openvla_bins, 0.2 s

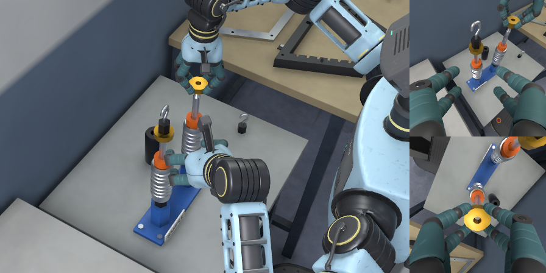R -14 -115 1226, -9 65 75, -99 0 -12, 16, tips 19 -17 130, 19 16 130, -19 16 130, -19 -17 130. L -26 40 1051, -36 -12 92, 91 -25 33, 54, tips 19 35 131, 19 -35 131, -19 -35 131, -19 35 131. Base. Camera 1897, 8 -66 -74

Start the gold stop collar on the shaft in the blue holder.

127 133 134 128 128 127 3 128 128 128 128 128 128 128 128 128 128 128 128 128 128 128 128 128 128 123 128 128 128 128 128 128 128 128 128 128 128 128 128 128 128
